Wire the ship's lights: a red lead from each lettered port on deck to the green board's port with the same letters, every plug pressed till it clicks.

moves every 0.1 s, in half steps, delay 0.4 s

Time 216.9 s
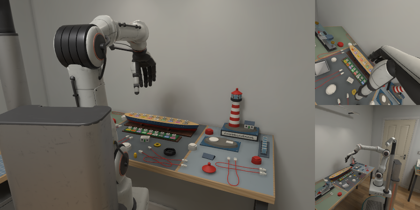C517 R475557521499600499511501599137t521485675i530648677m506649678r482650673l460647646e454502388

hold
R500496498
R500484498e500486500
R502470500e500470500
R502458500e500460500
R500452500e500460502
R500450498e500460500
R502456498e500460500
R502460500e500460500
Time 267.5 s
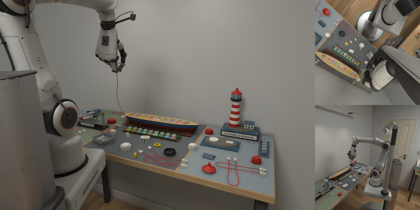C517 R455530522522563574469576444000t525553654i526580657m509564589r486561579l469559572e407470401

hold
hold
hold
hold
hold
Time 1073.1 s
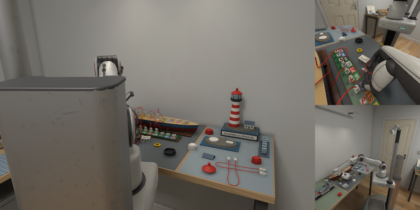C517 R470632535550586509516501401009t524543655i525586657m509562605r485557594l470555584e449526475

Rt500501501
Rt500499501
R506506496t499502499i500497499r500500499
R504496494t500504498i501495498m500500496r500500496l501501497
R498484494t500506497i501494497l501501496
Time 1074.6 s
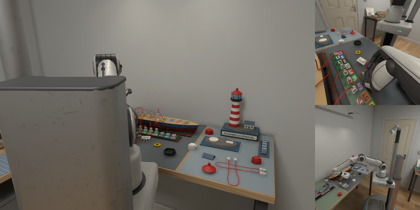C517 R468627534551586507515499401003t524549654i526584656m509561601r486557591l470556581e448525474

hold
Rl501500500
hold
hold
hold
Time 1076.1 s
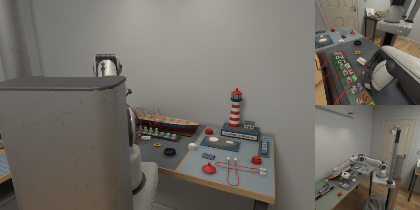C517 R468627534551586507515499401005t524547655i525586657m508561605r486557594l470556584e448525474

R510504501505504518500
R510502501505504518500
R510508501505502512500
R508512501
R506512500i501500500
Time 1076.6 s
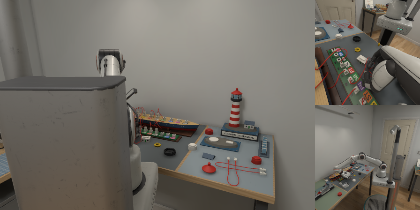C517 R469629535539591510511506401006t524547655i525587657m508561605r486557594l470556584e452520472

R504510500
hold
Ri499499499
hold
hold
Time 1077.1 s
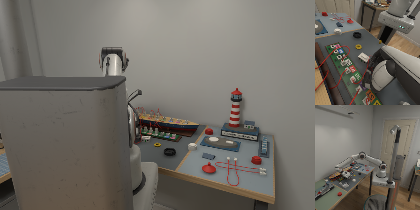C517 R470632536533594512509509401006t524547655i526587657m508562605r486557594l470556584e455518472

R500500500m500500501
R498500500
hold
Rt500499500
hold
hold
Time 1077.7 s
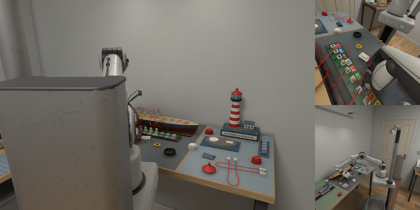C517 R470632536533594512509509401005t524548655i525586656m509561605r486557594l470556584e455519473

Rt500504500i500495500
hold
Rt500504500i500495500
Rt500499500i500499499
Rt501502499i501496498m500501498r500500498l500500499
Rt501505498i501494497m500500495r500500496l500500496
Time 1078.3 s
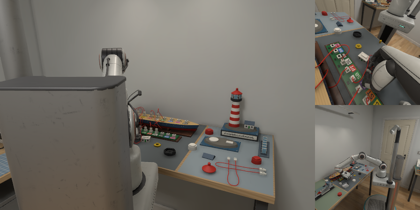C517 R470632536533594512509509401002t524550654i525584657m509561605r486557594l470556584e455519473

Rt501506498r500500496l501501496
Ri501495498m500500495r500500496l501501496
Rm500500496r500500496l501501497
Ri501495498m500500496r500500496l501501497
Rt500506497m500500496r500501496l500501497
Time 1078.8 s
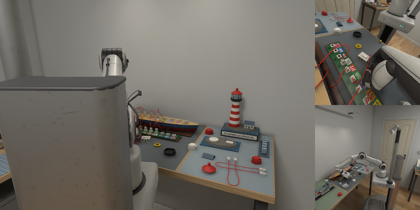C517 R470633536533594512509509401000t525551654i526581656m509562602r486557591l470556582e455519473

R498496498t501508496i501493497m500500496r500501496l500501497
R494494498t501509496i501492497m500500496r500501496l500501497
R488490497m500501496r500501496l500501497
R480486496
R476476496m500502498r499502498
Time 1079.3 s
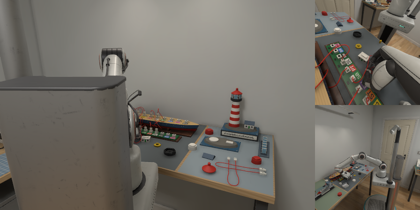C517 R470633536533594512509509401000t524551654i526580656m509562595r486558585l470558576e455519473

R476466498
R482456495
R489450489t501509496m500500499r500502499
R495440482502500502500
R498428480504500504500
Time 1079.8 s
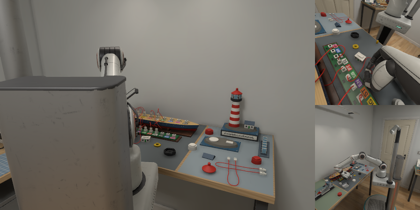C517 R465628536534593512509509401000t524552654i526580656m509563590r486560580l469559573e453518472

R506418471504502506500
R517412457503504508500
R534418443501510510500
R553434434497514510500
R567454431493518509500
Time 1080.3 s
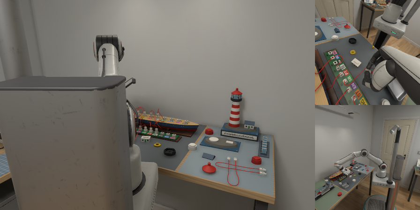C517 R462612532532594515509512401000t524552654i526580656m509564589r486561580l469559573e452507465

R577468434491522509500
R585484437491526509500
R594500445488528507500
R596512450488528503500
R601520454490526501500
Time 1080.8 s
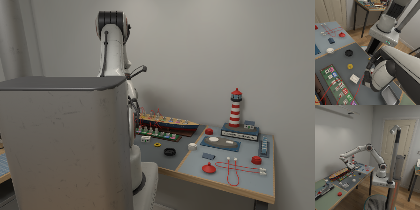C517 R474594516524596511497512401000t524552654i526580656m509564589r486561580l469559573e461488449

R595520457492524501500
R585516459494524500500
R573514464496522498500
R560512471496516498500
R548508478496512498500
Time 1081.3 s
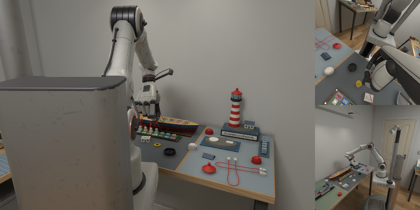C517 R499596502520598498473504404000t524552654i526580656m509564589r486561580l469559573e474485445

R539506483498510498500
R523504486500508498500
hold
R500498498500500500500
hold
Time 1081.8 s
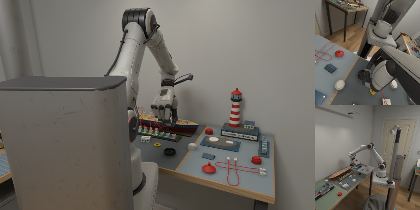C517 R516600494518598491457500410000t524552654i526580656m509564589r486561580l469559573e484487445

hold
R507510510500498500500
R514524523502496504500
R523538532505490512500
R527544538508484519500
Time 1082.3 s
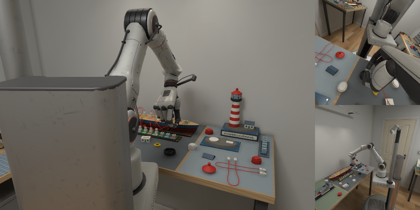C517 R518600493518598491455500411000t524552654i526580656m509564589r486561580l469559573e486487445

R531554542510476527500
R535560541512474529500
R533562538512482521500
R527558532507492510500
R520550525
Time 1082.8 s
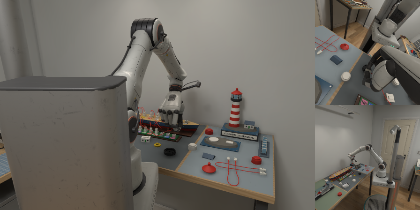C517 R522610501508600495463498407000t524552654i526580656m509564589r486561580l469559573e490494452

R516540519
R513530513
R511524507
R504518504
R500514500502502500500
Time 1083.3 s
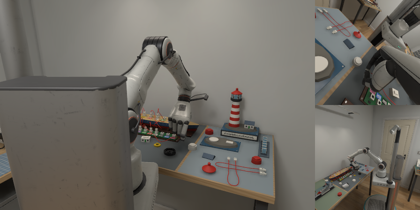C517 R529626510494600500474499404000t524552654i526580656m509564589r486561580l469559573e499509461

R500510500
R500506498502500500500
R500502498
R500500498
hold
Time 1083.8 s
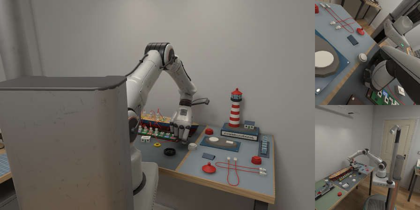C517 R531632512494600501473500404000t524552654i526580656m509564589r486561580l469559573e500515464

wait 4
R498498498
R496498498
hold
hold
hold
R500502498
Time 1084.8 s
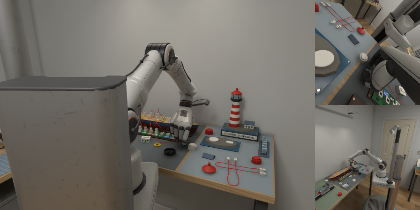C517 R531633512494600502473500404000t524552654i526580656m509564589r486561580l469559573e501515464

hold
hold
hold
Rt501507497i501494497
R500500498t500502499i500498499
Rt500499500i500501500
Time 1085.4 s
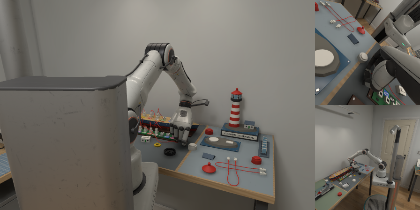C517 R531633512494600502473500404000t524552654i526580656m509564589r486561580l469559573e501515464

Rt500499500i500501500
Rt500499500i500502500
Rt500498500i499503500
Rt500496499i499504500
Ri499504500
Rt500499500
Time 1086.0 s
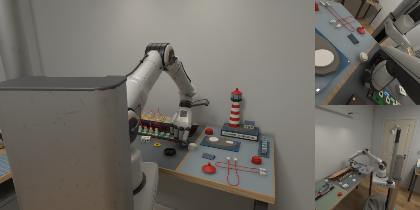C517 R531633512495600502473500404002t524550655i526581656m509564589r486561580l469559573e501515464

hold
hold
hold
hold
hold
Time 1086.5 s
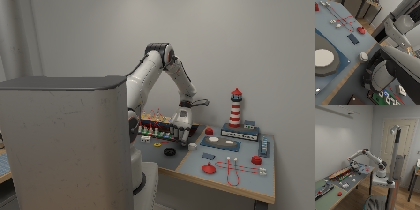C517 R531633512495600502473500404008t524546654i525586656m509564589r486561580l469559573e501515464

Rr501500500l499500500
Ri500500501
hold
Rr499500500l501500500
hold
